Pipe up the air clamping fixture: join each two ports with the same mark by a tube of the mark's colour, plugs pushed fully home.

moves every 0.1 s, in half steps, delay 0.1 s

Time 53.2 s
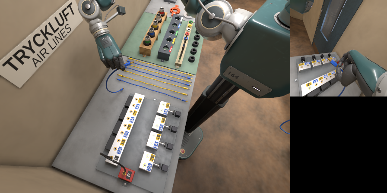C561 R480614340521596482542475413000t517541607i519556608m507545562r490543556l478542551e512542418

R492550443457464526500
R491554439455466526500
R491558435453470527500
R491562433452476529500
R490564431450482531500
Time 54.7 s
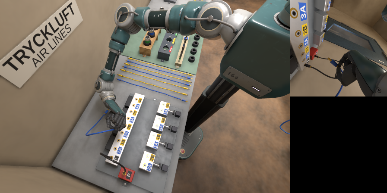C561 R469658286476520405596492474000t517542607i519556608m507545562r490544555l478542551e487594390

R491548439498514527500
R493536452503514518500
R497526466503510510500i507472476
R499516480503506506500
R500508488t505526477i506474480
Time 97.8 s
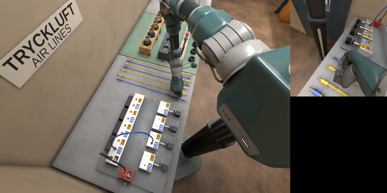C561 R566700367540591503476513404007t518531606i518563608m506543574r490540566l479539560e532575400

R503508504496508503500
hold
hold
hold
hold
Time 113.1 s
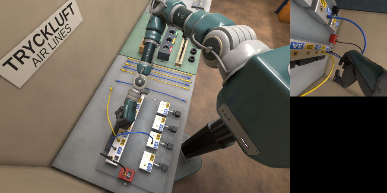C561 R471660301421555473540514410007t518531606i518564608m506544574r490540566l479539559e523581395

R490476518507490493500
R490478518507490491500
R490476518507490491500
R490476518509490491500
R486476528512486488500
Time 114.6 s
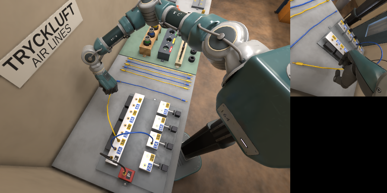C561 R453665346466593486589527464007t518531606i518564608m506544574r490540566l479539559e512579389

R480612557530476500500
R481604551528478500500
R484590545525480503500
R489574536521484503500
R494554527515488504500
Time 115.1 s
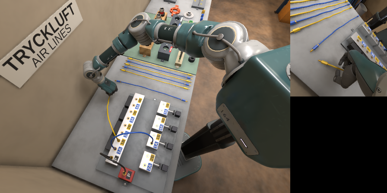C561 R447691361469595504595531490007t518531606i518564608m506544574r490540566l479539559e503594377

R496536517510492503500
R497520508506494501500
R500512502
hold
hold
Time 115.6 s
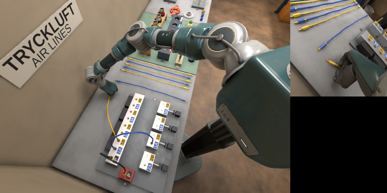C561 R445701366468594510595533499007t518531606i518564608m506544574r490540566l479539559e500599372

hold
R506502499502502502500
R508506501502504502500
R510512503502504500500
R510516501502504500500
R510516499
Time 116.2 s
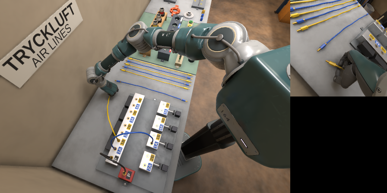C561 R446702367467594511594533497007t518531606i518564608m506544574r490540566l479539559e501600371

R508514499500502500500
R504510499
R504506499
hold
hold
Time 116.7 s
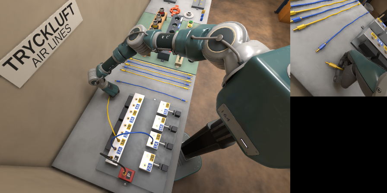C561 R447705367468594512594533496007t518531606i518563608m506544574r490540566l479539559e501602370

hold
Rt500504500i501495500
hold
Ri501495500
Rt500502500i500495500
Rt500502500i500495500
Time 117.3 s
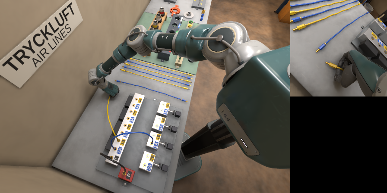C561 R447706367468594512595532496001t518535606i519558608m506544574r490540566l479539559e500602370

Rt500502500i500495500
Rt500503500i501495500
Rt500504500i501495499
Rt500505499i501494498
Rt500504497i500496497
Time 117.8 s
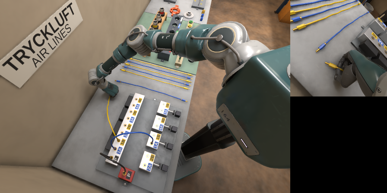C561 R447706367468594512594533496000t518536608i519554609m506544574r490540566l479539559e501602370

Rt500508495i501492495m500500498r500500498l500501498
Rt501510494i502490494m500500497r500500497l500500497
R502494498t500507496i501493496m500500497r500500497l501500497
R502488498t500506497i501494497m500500497r500500497l501500498
R502476500m500500497r500500497l501501498
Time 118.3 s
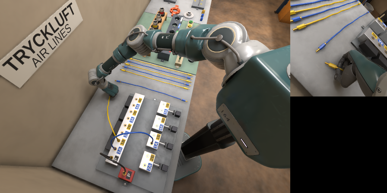C561 R447706367468594512594533496000t518536607i519553609m506544571r490540563l479539557e501602370

R504462499m500500497r500500497l500500498
R504458499m500500497r500500497l500500498
R504468497m500500497r500501498l500501498
R502480498
Rl500501499
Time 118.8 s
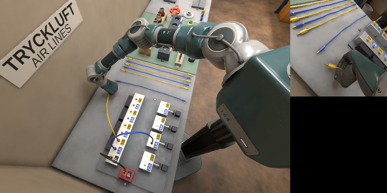C561 R447698367468594512594533496000t518536607i519553609m506544566r490540559l479540553e502597374

Rr499501499
hold
hold
R508494497498502500500m500500501r500500501l500500501
R513486492496504501500m500500503r500500502l500499502
R522470487492508499500r500500503l500499503
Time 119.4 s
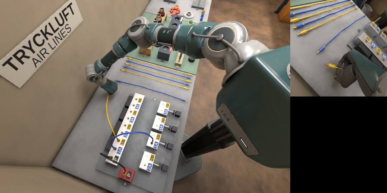C561 R447697366468594512594533496000t518536607i519553609m506544565r490542558l478541552e502596375

R533456479488514498500m500500503
R546438471483520496500r500500502
R559424463479522495500l501500501
R571418456475524497500m500500501
R578420449475528497500
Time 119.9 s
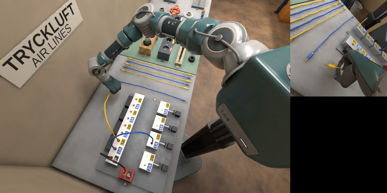C561 R455687362470595506594530482000t518536607i519553609m506544569r490541562l478540555e509587385

R587432441476530499500m500500501r500499501l500500501
R592450437474532502500m500500501
R601470431472534504500
R605486427470536504500m500500501
R609494424467540509500
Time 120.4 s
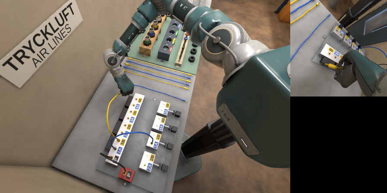C561 R478670345469595492583523450000t518536607i519553609m506543570r490540563l478540557e523570397

R607496424467540513500
R603496425472538514500
R595496426478530513500i501494496
R567498444485520508500t500507496i501493496
R537498464t501508496
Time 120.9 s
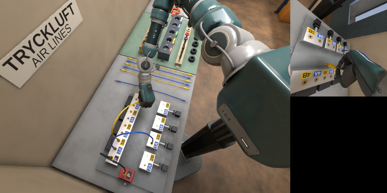C561 R503668326455587481561514422000t518536607i519553609m507543571r490540563l478540557e530559399

R519500475496504503500t501509495i502492495m500500499r500501499
R515500478496502503500i502491495l501500499
R517500479496502503500t501510495i502491494m500500498r500501498l501500498
R519498477496502503500t500511494i500490494m500501498
R520496473496502503500i500490493m500501498r500500498l500500498
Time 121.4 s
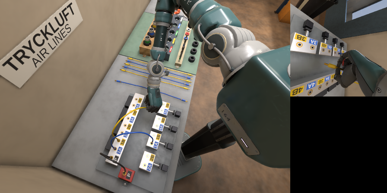C561 R510668321452585479556511418000t518536607i521553609m507543569r490541562l479540556e529560399

R518496473496504503500t501512494i502489493m500500498l500501499
R519500477498504502500t501512493r500501498l500501499
R517502477500504502500t501513493i502488492m500500498
R522502473499506504500t501514492l500500499e485516494
R540502452492514513500i503487491r500500499e495546497
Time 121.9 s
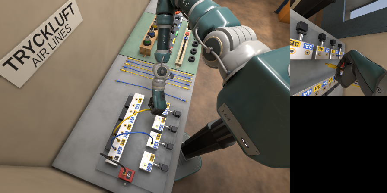C561 R514668317449583477553510416000t518537607i519553609m507544566r490542559l478541554e527562399

R555504432481524523500t501515491m500500499l500500499e512586502
R550508424474532530500i503486490r500500499e536620501
R535510431472536534500t501516491i503485490r500501499e556632496
R513512438475538538500t502516490m500501499r500501499l500501499
R496514444479536537500t502517490i503484489r500501499
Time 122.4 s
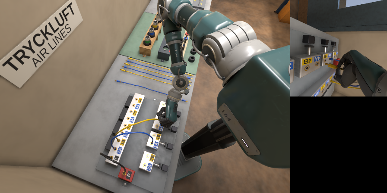C561 R523669303432570478536505407000t518537607i519553609m507544565r490542558l478541553e532585398

R483520452484532532500m500501498r499500499
R477526463489526526500l501500499
R476528475494516517500r500500499
R480526485495510511500
R487520492
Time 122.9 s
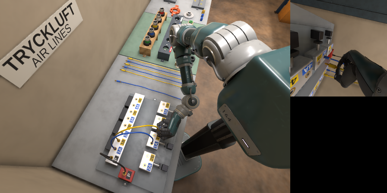C561 R519674292411545492507496400000t518537607i519553609m507545563r490543556l478542551e547611390

R493512495
R497504496500500500500
R500502498
hold
hold
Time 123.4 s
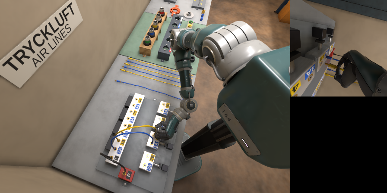C561 R517677291410542493505495400000t518537607i519553609m507545563r490543556l478542551e548614388

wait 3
R500500498
hold
hold
R500502498
R498506498
R496512499
R496514499
R498512498
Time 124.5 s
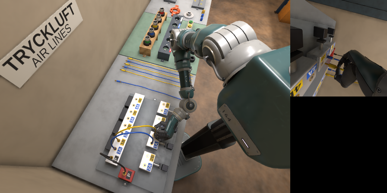C561 R516678291410542493505495400000t518537607i519553609m507545563r490543556l478542551e548614388

R500510498
R500510498502500500500
R500508498
R501506496504500501500
hold
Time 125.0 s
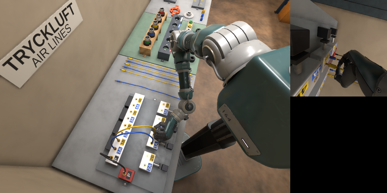C561 R516681291410542494505496400000t518537607i519553609m507545563r490543556l478542551e548615387

R502504498t502519488i504483487
Rt502522486i504480485
Rt503524483i505478482
Rt504528478i506475477
R500508498t505530475i507473474
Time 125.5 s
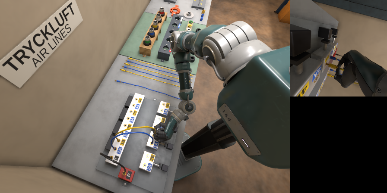C561 R516681291409542494505497400000t518537607i519553608m507545563r490543556l478542551e548616387

R500516500t505531474i507472473
R502524500
R502530502
R504532501
R505534503i507471475
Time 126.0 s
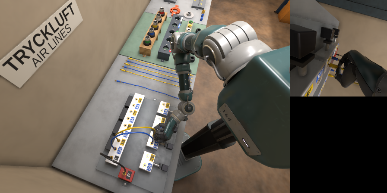C561 R515683291409541494505497400000t518539606i519554607m507545563r490543556l478542551e549617386

R502526500
hold
Rt505528476
hold
Ri507471477l499500500
R504522499t503521484i505477484m500499503r500499502l500499501
R504518499t501506495i501493495m500498507r500499504l501499503
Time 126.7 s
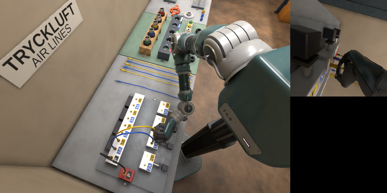C561 R515685291409541494505496400000t518539606i519555607m507545563r490543556l478542551e549617386

R502512500t500494501i499506500m500498509r500498508l501497506
R502506502t500492503i499509501m500500505l501498507
R504500501t502491503i499509501m500500502r500499505
R508492499t501495501i499504501m500500502
R516488498t500500499m499500503
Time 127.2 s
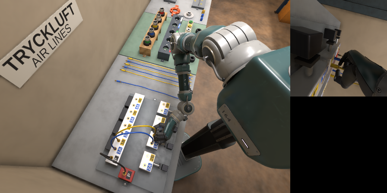C561 R516685291410543494505497400005t517533607i518561607m507543571r490540564l479539558e549617386

R524486499i500499500
R530482500
R533480501
R526482500i500499500
R518486499
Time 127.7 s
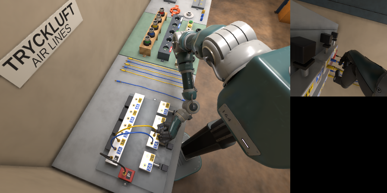C561 R522681292410542494505497400007t517531607i518564608m506543574r490540566l479539559e551616387

hold
hold
R500500498
hold
B500499500
B495494501
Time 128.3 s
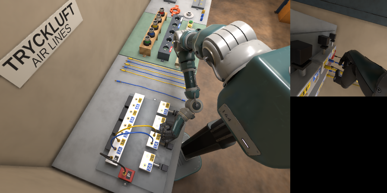C561 R524679292409542494505497400007t517531607i518563608m506543574r490540566l479539559e552615388

B487484504
B477472507
B470463509
B465457510
B464454511
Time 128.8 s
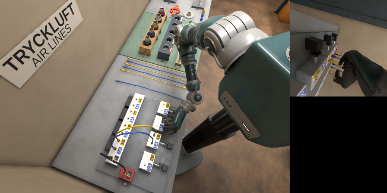C561 R529679305410542492507497400007t517531607i518563608m506543574r490540566l479539559e554615399

B465456511
B469461510
B475470508
B484480505
hold
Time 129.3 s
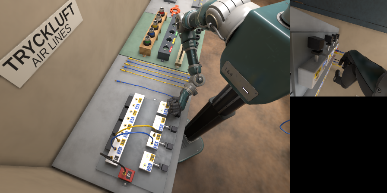C561 R536679329410542489511497401007t517531607i518563608m506543574r490540566l479539559e558615424

hold
hold
hold
hold
hold
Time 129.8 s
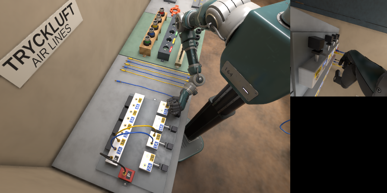C561 R536679328410542489511497401007t517531607i518563608m506543574r490540566l479539559e558615426

hold
hold
hold
hold
hold
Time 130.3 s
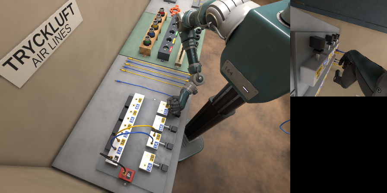C561 R536679329410542489511497401007t517531607i518563608m506543574r490540566l479539559e558615426

R504502501501502494500
R509506507502504488500
R516510514505508475500
R521514519505510465500
R526518525506514455500
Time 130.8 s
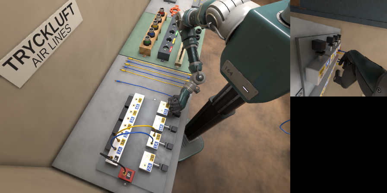C561 R538681331416553493506498400007t517531607i518563608m506543574r490540566l479539559e559614427

R528520528507516449500
R531522532504518445500
R531522532502518443500
R531524532500518443500
R529524532500518445500
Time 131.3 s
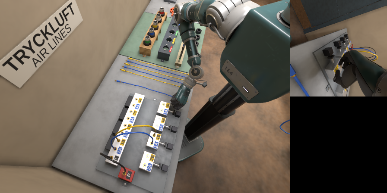C561 R547688340449586506492502400007t517531607i518563608m506543574r490540566l479539559e555607431

R529526532498520446500
R529526534496520444500
R527528535494520444500
R527528535492520447500
R527528535491520447500
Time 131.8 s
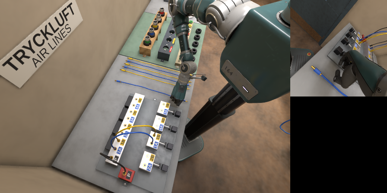C561 R556695349496600507476506403007t517531607i518563608m506543574r490540566l479539559e547598434

R527528535489520449500
R524524529490518457500
R521520523491516465500
R514512516495510477500
R507508509496506486500
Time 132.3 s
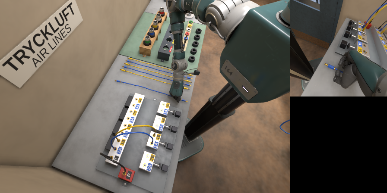C561 R564701357535594496464509407007t517531607i518563608m506543574r490540566l479539559e544593435

hold
R502502500
R502500498500500500500
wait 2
R499506494
R499512490500498498500
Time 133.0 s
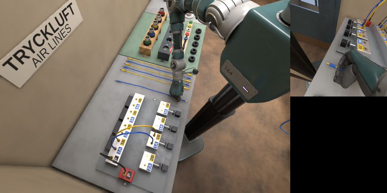C561 R565702358538592494463509408007t517531607i518563608m506543574r490540566l479539559e544593435

R498518488
R499520490500498498500
R501522494
R499520496
R499514496
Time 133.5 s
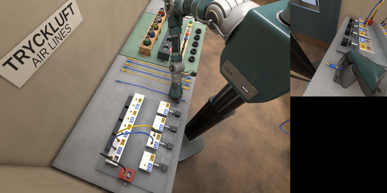C561 R564706356540592494464509407007t517531607i518563608m506543574r490540566l479539559e542597432

R500508498
R502508500
hold
hold
Ri499503503
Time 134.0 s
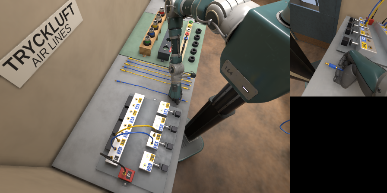C561 R564708355539592493464509407006t517531607i518561606m506543574r490540566l479539559e543599432

Rt500502500i499500503
Rt500504500i500497502
Rt500505500
R503506504i500497502
Ri500497502
Rt500502500i500497502
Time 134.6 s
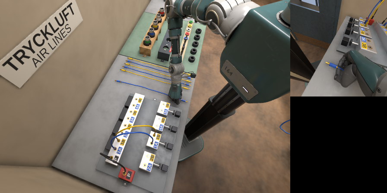C561 R564708355540592493464509407000t517536607i519557607m506543574r490540566l479539559e543599432

Rt500502500i500496501
Rt500503500i500496501
Rt500504500i500501501
Rt500500499i500499500
Rt501504497i501496498m500500499r500500499l500500499
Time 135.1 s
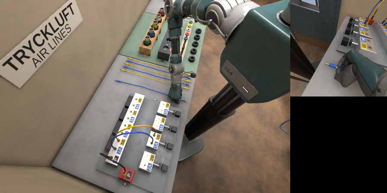C561 R564708355540592493464509407000t518538607i519555608m506543574r490540566l479539559e542599432

Rt501507495i501492496m501500497r500500497l500500498
R502504502t501510495i501491496l501500497
R502496502m500500497r500500497
R502486502m500500497r500500497l501501497
R502468500t501509495i502493496m500500497r500500497
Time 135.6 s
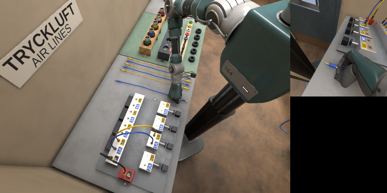C561 R564707355539592494464509407000t518537607i519554607m506543570r490540562l479539556e542599432

R500456498t501506497i501495498m500500497r500500497l500500498
R500460498t500505497i500496498m500500497r500501497l500500498
R500472498i500496498m500500497
R502486498l500501499
Rm500501498r499501499l500501499
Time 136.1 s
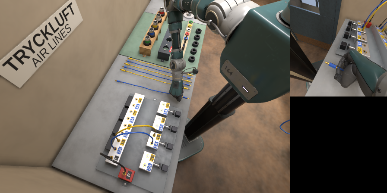C561 R564699356539592494464509407000t518537607i519554607m507544565r491541558l479540553e541592434

hold
Rr500501499l500501499
R500500498t501507496i501495497r500501500l500501500
R495496495503498504500t501512494i502491495m500500501
R488492490503496508500t502516490i503486491
R473482480504492518500m500500499r500501499
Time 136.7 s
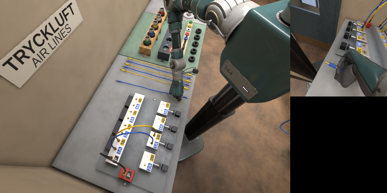C561 R564698355539592495464510407000t518538607i520554607m507544564r490542557l478541552e540592434

R457474470508488529500t501516490l500500499
R441462456510484541500
R432456447511480551500e481506491
R425454444510478557500
R419456441510476559500
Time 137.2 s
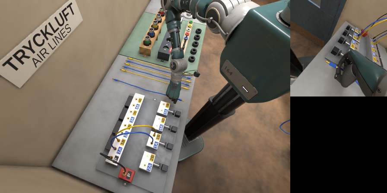C561 R551691347511599504473507404000t518538607i519553607m507544563r490543556l478541551e536592432

R419460441508478559500
R419464441506478560500
R421472442502478560500t503519487i504483489
R421478442500478561500t502516490i503486491m500501499r500500499
R419484443498480561500t502518488i503485490e496544472
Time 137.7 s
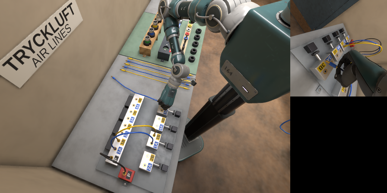C561 R530682334464593508488504401000t518538607i519553607m507544563r490543556l478541551e535602427

R417488443496480561500t502516490i503486491e496542470
R417492443494480561500t503519487i504483489e500542470
R419496441494480559500t502518489i503485490e501542467
R415496439493484553500t503521485i504482487e495542462
R412496436492486546500t504524483i505480485e486538458
